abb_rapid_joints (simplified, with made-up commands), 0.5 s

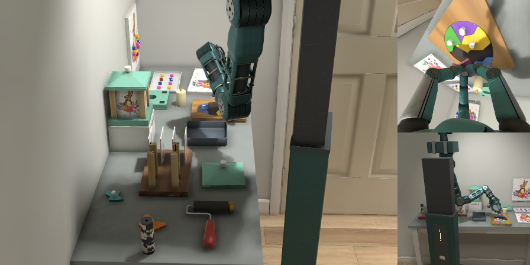R joints 58 8 107 -44 -87 -89, 239 -421 100, 18 -43 -88, 85 52 -8, 9, tips 0 -10 151, 11 6 151, -13 8 151. Torso joints 767. Base. Camera -138 1463 974, 21 -85 -48, -97 -23 -1
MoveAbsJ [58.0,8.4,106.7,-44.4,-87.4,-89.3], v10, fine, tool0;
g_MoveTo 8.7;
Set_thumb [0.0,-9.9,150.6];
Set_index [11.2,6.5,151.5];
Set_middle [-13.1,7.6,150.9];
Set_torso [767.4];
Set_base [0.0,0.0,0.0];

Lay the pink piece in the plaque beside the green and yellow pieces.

MoveAbsJ [64.9,25.9,82.6,-28.4,-78.3,-135.7], v200, fine, tool0;
g_MoveTo 0.0;
Set_thumb [0.0,-1.4,146.0];
Set_index [-1.8,-5.5,142.5];
Set_middle [-2.1,-2.9,143.9];
Set_base [-0.1,0.0,0.0];
